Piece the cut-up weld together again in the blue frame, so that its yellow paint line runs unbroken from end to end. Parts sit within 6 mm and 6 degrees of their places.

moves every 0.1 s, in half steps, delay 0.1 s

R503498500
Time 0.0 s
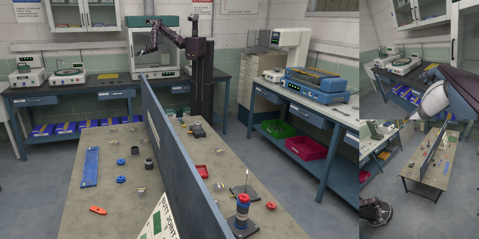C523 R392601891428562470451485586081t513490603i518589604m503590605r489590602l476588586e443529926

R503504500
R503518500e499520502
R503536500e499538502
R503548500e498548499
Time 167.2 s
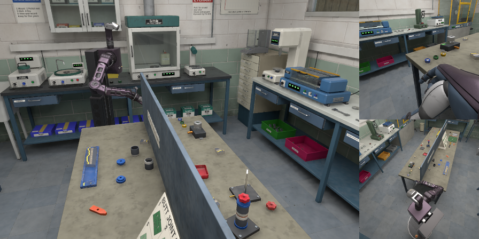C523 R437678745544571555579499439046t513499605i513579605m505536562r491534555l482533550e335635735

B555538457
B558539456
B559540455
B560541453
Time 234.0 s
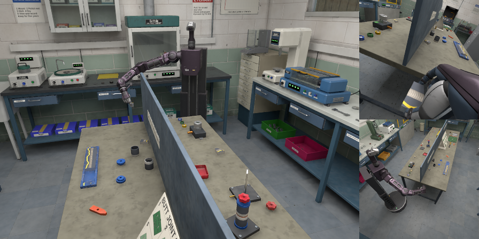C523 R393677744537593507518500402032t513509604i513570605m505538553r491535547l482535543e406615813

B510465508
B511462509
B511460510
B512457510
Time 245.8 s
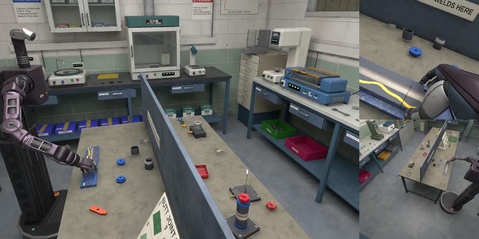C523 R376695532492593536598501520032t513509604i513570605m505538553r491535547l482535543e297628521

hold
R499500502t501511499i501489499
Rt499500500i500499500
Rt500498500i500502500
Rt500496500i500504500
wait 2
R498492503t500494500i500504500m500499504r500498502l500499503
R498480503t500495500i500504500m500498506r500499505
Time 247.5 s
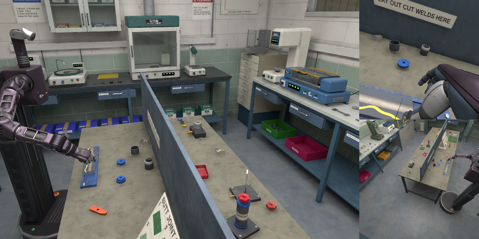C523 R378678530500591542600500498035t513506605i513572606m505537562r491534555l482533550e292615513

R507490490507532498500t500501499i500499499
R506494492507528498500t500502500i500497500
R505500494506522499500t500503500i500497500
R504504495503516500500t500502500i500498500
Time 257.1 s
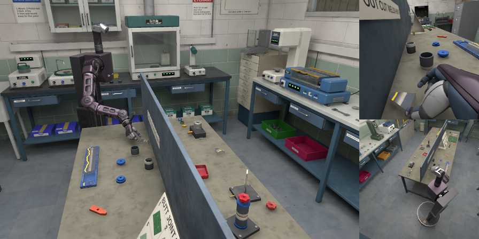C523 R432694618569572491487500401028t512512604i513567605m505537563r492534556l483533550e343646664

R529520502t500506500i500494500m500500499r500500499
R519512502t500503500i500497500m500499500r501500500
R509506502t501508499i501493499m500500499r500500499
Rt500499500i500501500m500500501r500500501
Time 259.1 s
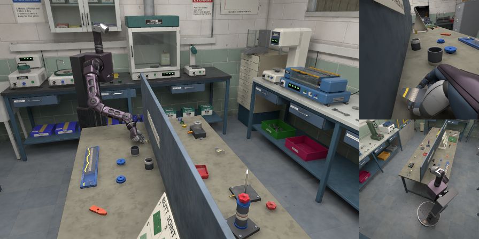C523 R437698618569572491487500401014t512521604i513557605m506537556r492534551l483533545e349648667

R479496504t502517495i503483495m500500498r500500498
R464496508500498500500t502518495m500501498l500501499
R454496511500494500500r500501498l500501499
R454494511500486500500e443482477
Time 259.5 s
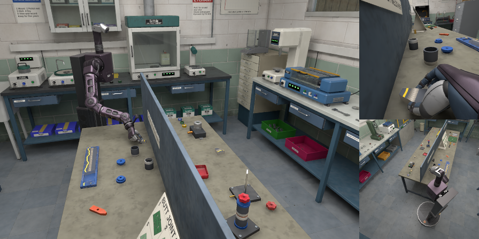C523 R431698619569572492489500401014t512521604i514557605m506538553r492534549l482533544e341648665

R460496510500478500500t502518495i502482494l500501499e445472471
R464496508500470500500t502519495i502481494r499501499
R461498508500464500500
R458496509500460500500l500501500
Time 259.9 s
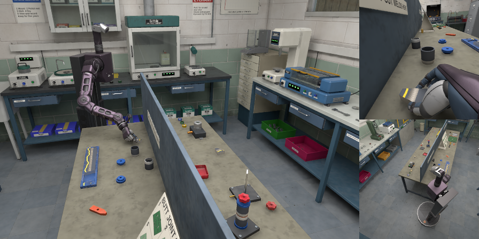C523 R423697621569572505508500400014t512521604i513557605m506538553r492535547l482534543e330641659

R457496507500460500500
R458496506500460500500
R460498507500460500500
R458498509500460500500
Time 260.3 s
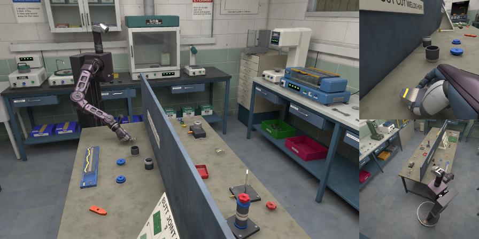C523 R415697623565572524535500406014t512521604i513557605m506538553r491535547l482535543e323633653

R458498509500460500500
R458498509500460500500
R460498510500460500500t504519494r500501500
R461500508500460500500
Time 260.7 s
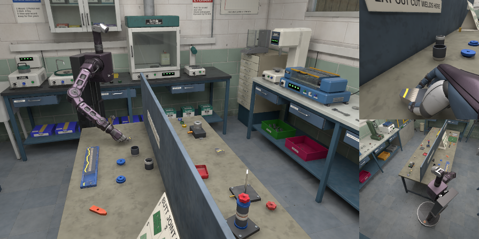C523 R406697625556572541560500420014t512521604i513557605m506538553r491535547l482535543e321626650

R463498509500460500500
R463498509502462501500
R466498509502466501500
R468500509500470500500
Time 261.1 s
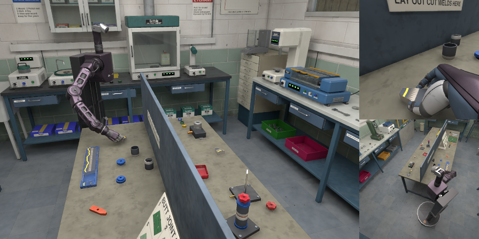C523 R398697627543572555579500438013t513521604i513557605m506538553r491536547l482535543e322623648

R472500507500472500500
R480500507500478500500
R485500506500482500500
R491500506500488500500
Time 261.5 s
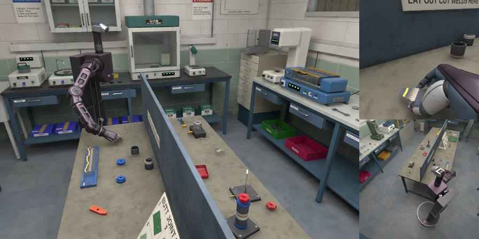C523 R393698628534572561588500452013t513521604i513557605m506538553r491536547l482535543e324625649

hold
R498498503
hold
hold
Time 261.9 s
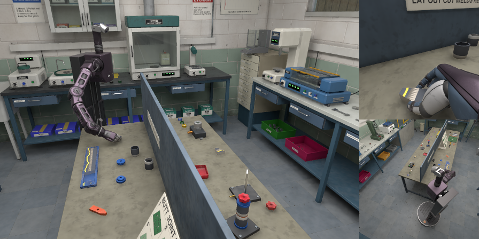C523 R392698628532572562589500454013t513521604i513557605m506538553r491536547l482535543e325625649

Rt501514496i502485496
Rt500505499i500495499
Rt500499500i500501500
Rt500497500i500503500
R500500503t500497500i500503500
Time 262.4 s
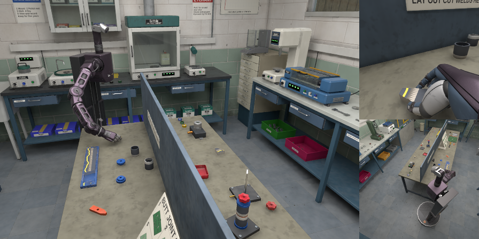C523 R392698628532572562589500454016t513520604i513559606m506538553r491536547l482535543e325625649

hold
R500498503t500495500i500505500m500500501r500500501l500500501
R500486503t500495500i500505500m500499505l500498502
R500474503500502500500t500495500i500505500r500498505l500499502
R498472503500510500500t500485500i500514500m500500505r500499503l501498504
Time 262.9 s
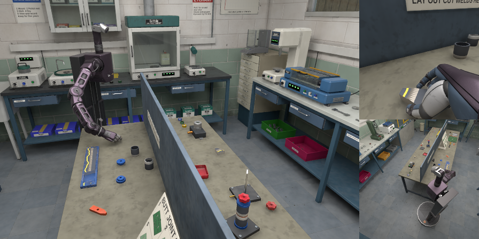C523 R392696628532572562589500454024t513514604i513565606m506537555r491536548l482534544e323622648

R496478505500518500500t500486500i500514500m500500505l500500503
R495484506497528500500m500500505r500500502l500500502
R494486508497534500500l500500501
R493490510499538502500l500500501
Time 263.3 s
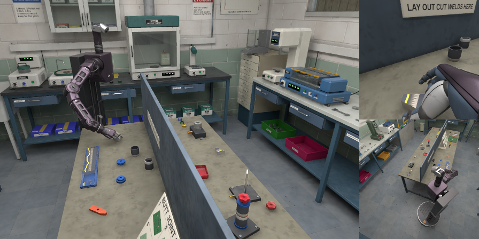C523 R392692628541572556581500441045t513501605i513579606m506537561r492534552l481534547e316615646

R494494511500538500500r500500502l500500501e452500514
R494496511500538500500l500500501
R491496508500538500500r500500502l501500501
R492494507499538502500
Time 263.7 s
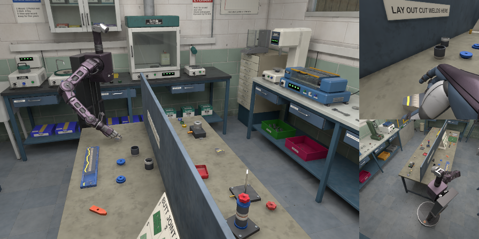C523 R391691630553573543563500422046t513499604i513579606m505537562r492534554l481533549e306617651

R494494508499538502500
R494496508499538502500l500500501
R494498508499540502500
R496498509499540502500
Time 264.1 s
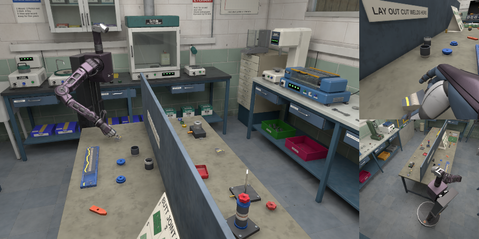C523 R390690630562574527540500408046t513499604i513579606m505537562r492534555l482533549e296630662

R496498509500538500500l500499500
R497498508500538500500
R498500509499538502500
R497500510499538502500e519560564
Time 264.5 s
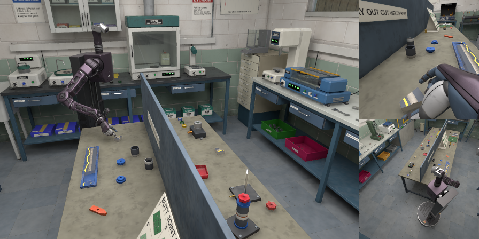C523 R388690631567574509513501401046t513499604i513579606m505537562r492534555l482533550e295645677

R497500510499538502500e524554561
R498500509499538502500e531552559
R498502509499538502500e537550558
R498502509500538500500e542544554
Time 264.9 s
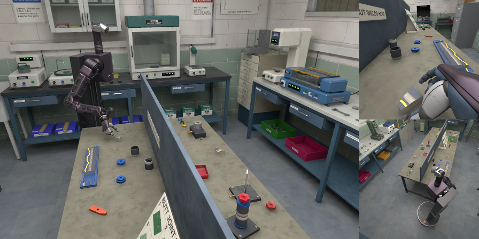C523 R388690632566575491487500401046t513499604i513579606m505537562r492534555l482532550e301656689

R498502509500538500500e546540552
R498502509500534503500e545532544
R500504507500532503500e542526534
R501504506500524500500
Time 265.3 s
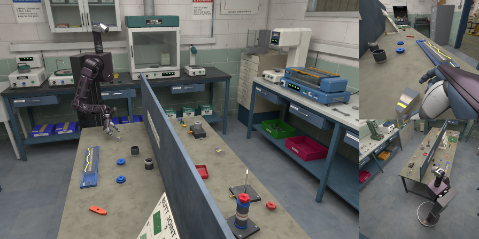C523 R387691633561575475462500407046t513499604i513579606m505537562r492534555l482532550e310663698

R501506506500516500500
R500504503500508500500
hold
hold
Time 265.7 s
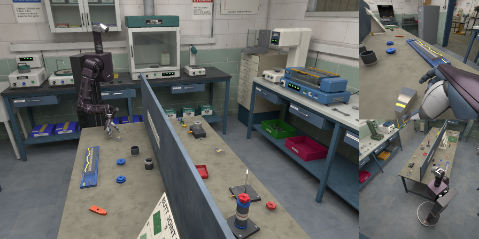C523 R387692633558575469453500412046t513499604i513579606m505537562r492534555l482532550e313664701

hold
R510508497
R519518494
R523522493
R523522493t500503500i500497500
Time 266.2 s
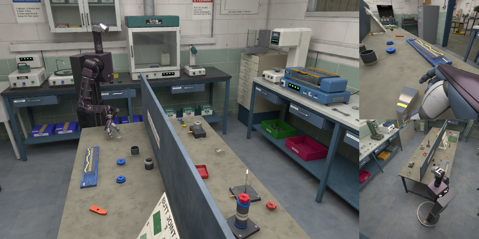C523 R389694632558575469453500412046t513499604i513579606m505537562r492534555l482532550e316665700

R519518492499500502500t500506501i500495501
R515514494t500503500i500497500
Rt500507500i500495500m500500499
Rt500499499i500501499m499500500
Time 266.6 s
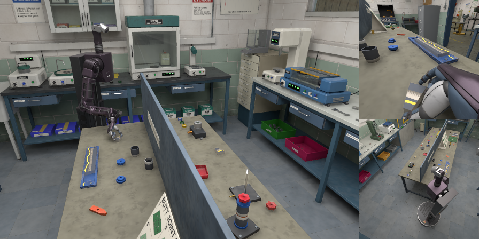C523 R392698630558576469453499412040t513504605i513575606m505537562r492534555l482532550e319666700

Rt500506500i500495500m500500499
Rt500503500i500497500m500500501
Rt500505500i500495500
Rt500499500i499500500
Rt500507500i500493500m500500499
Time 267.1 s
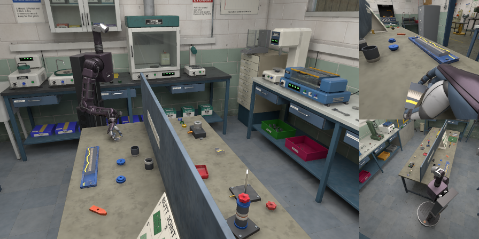C523 R392698630558576469453499412034t513507604i513572606m505537563r492534555l482532550e319666700

Rt501515499i501485499m500500497r500500498l501501498
Rt501520498i502480498
Rm500500497r500500498
Rt501521497i502480497m500500497r500500498l501500498
Rr500500498
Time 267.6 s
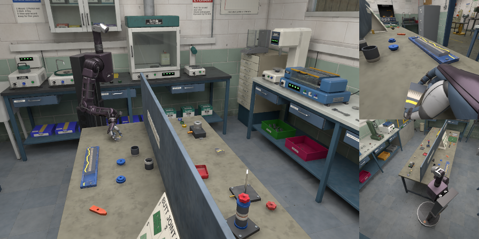C523 R392698630558576469453499412032t513509605i513570606m505537558r492534552l483533547e319666700

Rm500500497r500500498l500500498
Rr500500498l500500498
R502498501
R502486501m500500498r500500498l500500498
R500472503
R502456507500496500500
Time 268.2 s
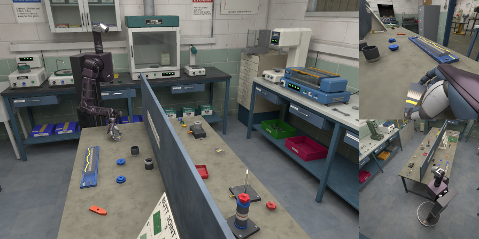C523 R392696630558576469453499412031t512509605i513570606m505537555r492534550l482533544e319666699

R505442516500492500500m500501498r500501498l500501499e485492484
R511434536500482500500e474490481
R516434555500472500500
R519446564500466500500
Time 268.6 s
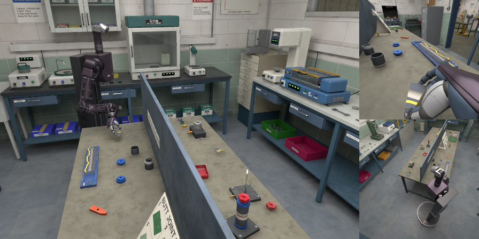C523 R394685635560576474461500408032t512509605i513570606m505538553r492535548l482534543e315664697

R521458569500464500500
R522472570500462500500e467484487
R522480570501462498500e468484486
R522486570501462498500e471484485
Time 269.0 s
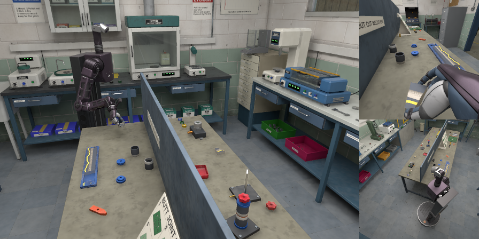C523 R398677649564576490485500401032t512509605i513570606m505538553r492535548l482534543e309661695

R521490569500462500500e476486485
R520496563500466500500e481488486
R519500554500470500500t503521497i501480497r500501499l500501499e487490488
R515504544500478500500e490492490
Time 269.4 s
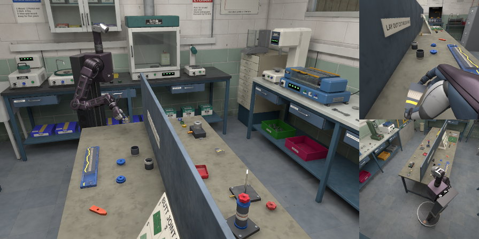C523 R402676663565576506510500400032t512509605i513570606m505538553r492535548l482534543e305659693

R510506530500484500500
R505504516
hold
hold
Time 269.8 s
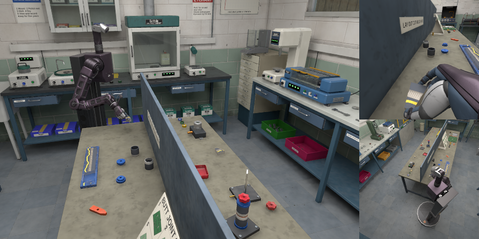C523 R403677668564576513519500402032t513509605i512570606m505538553r492536547l482535542e304658692

hold
hold
hold
R502500501
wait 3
B498498500
B491492500
B481484500
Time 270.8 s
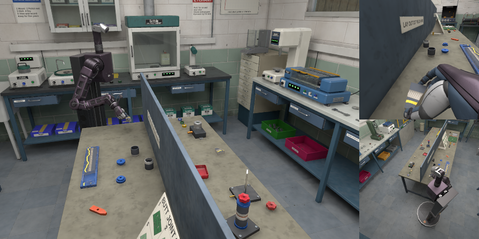C523 R403677668564576512519500402032t513509605i512570606m505538553r492536547l482535542e303659691

B472477500
B464470500
B457464501
B453460501
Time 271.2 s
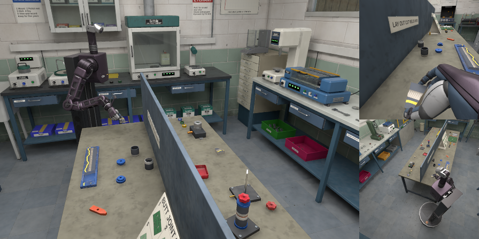C523 R388677661564576512519500402032t513509605i512570606m505538553r492536547l482535542e285658683

B452459500
B451458500
B453460500
Rt501521497 B457464500
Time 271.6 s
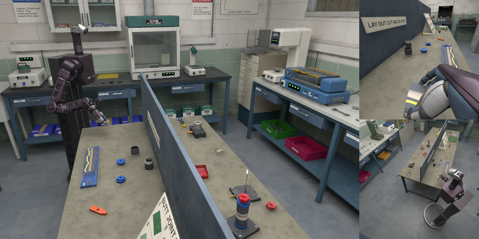C523 R363677649564576513519500402032t513509605i512570606m505538553r492536547l482535542e261659671

B463469500
B470474501
B479482500
B489491500
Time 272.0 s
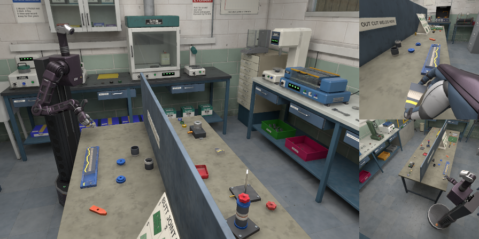C523 R345677640564575513519500402032t512509605i512570606m505538553r492536547l482535542e246659663

B496495500
B498489500
B495477500
B491465500
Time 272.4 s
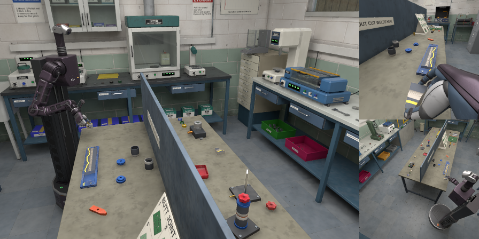C523 R343677638564576512519500402032t512509605i512570606m505538553r492536547l482535542e242659659

B488455500
B487449499
B486447499
B486447500
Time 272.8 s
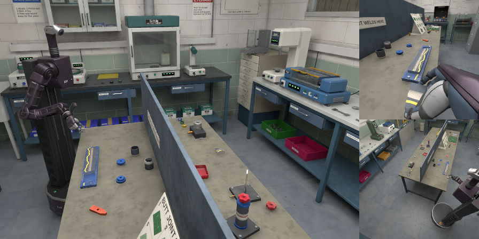C523 R332677619564576513519500402032t512509605i512570606m505538553r492536547l482535542e231658640

B488450500
B489456500
B491466500
B494476500
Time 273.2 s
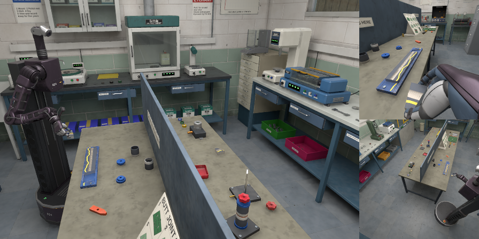C523 R322677600564576513519500402032t512509605i512570606m505538553r492536547l482535542e222659623

B497488500
B500495500
B503495500
B506489500
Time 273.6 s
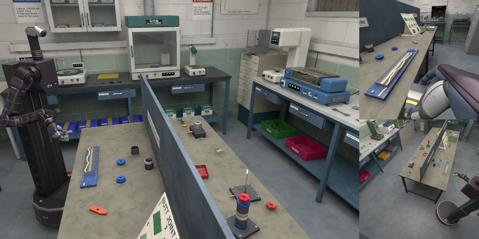C523 R320677596564576512519500402032t512509605i512570606m505538553r492536547l482535542e221659619

R500502493 B509482500
B512475499
B514470499
B516465500
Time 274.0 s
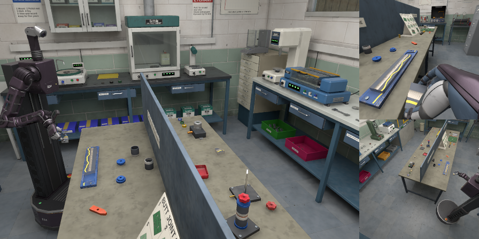C523 R321677587564576512519500402032t512509605i512570606m505538553r492536547l482535542e223658608

B519461500
B521457500
B523453499
B525449499
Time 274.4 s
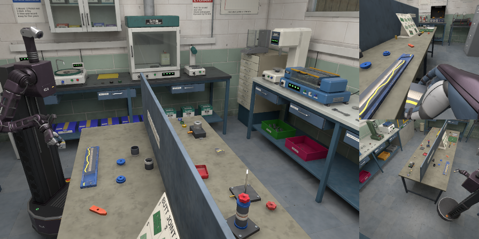C523 R325677568564576512519500402032t512509605i512570606m505538553r492536547l482535542e227658588

B527445499
B528443500
B529441500
B530439500
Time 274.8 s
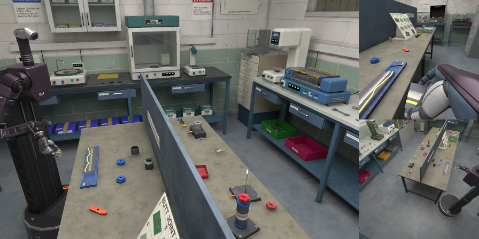C523 R330677541564576512519500402032t512509605i512570606m505538553r492536547l482535542e232658562

B531437499
B530436499
B530437499
B530437500
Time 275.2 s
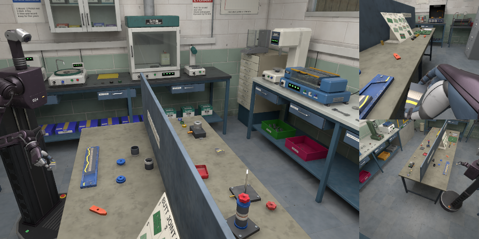C523 R336677511564576512519500402032t512509605i512570606m505538553r492536547l482535542e237659532

B531438500
B530438500
B529441499
B527444499
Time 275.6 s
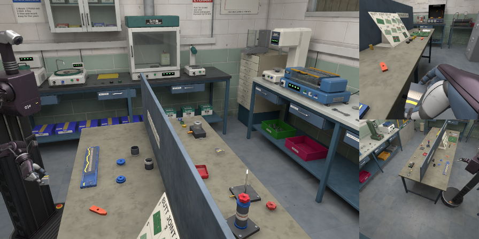C523 R341677482564576512519500402032t512509605i512570606m505538553r492536547l482535542e243659503

B526446499
B524450500
B523453500
B521458500
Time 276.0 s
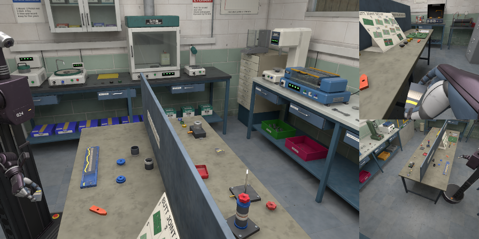C523 R346677457564576512518500402032t512509605i512570606m505538553r492536547l482535542e247659479

B518463499
B516467499
B513472500
B510478500
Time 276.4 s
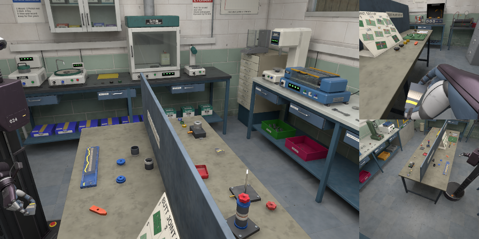C523 R349677440564576512518500402032t512509605i512570606m505538553r492536547l482535542e250659464

B508484500
B506490500
hold
hold
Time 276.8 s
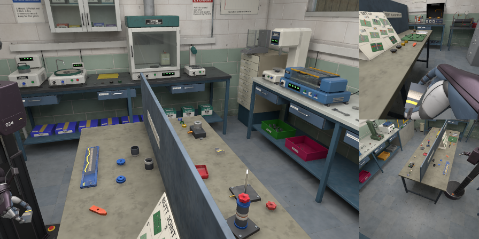C523 R350677433564576512518500402032t512509605i512570606m505538553r492536547l482535542e251659458

hold
hold
hold
hold
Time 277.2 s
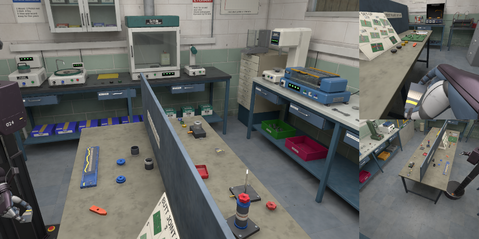C523 R350677434564576512518500402032t512509605i512570606m505538553r492536547l482535542e251659458

hold
hold
R504496515500492500500
R510492530500484500500
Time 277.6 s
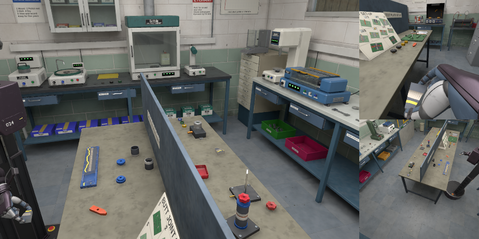C523 R350677434564576512519500402032t512509605i512570606m505538553r492536547l482535542e251658458

R516492545500476500500
R521494556503470500500
R523496565503464500500
R526496572502460501500e511488466
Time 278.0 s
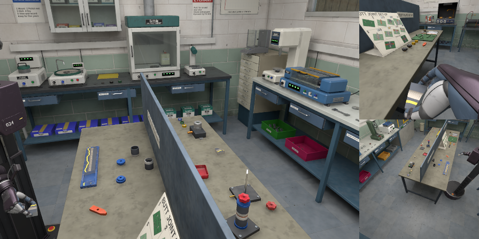C523 R353676443561576524536501407032t512509605i512570606m505538553r492536547l482535542e252657454

R526498575502460501500e516488462
R526500575502460501500e523490463
R527500573502460501500
R527500573502458501500
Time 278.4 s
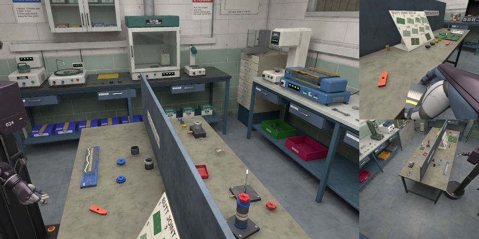C523 R358676459551576541560502420032t512509605i512570606m505538553r492536547l482535542e256656448

R527500573503458500500
R526502575503460500500
R528504576502460501500
R528504576502460501500
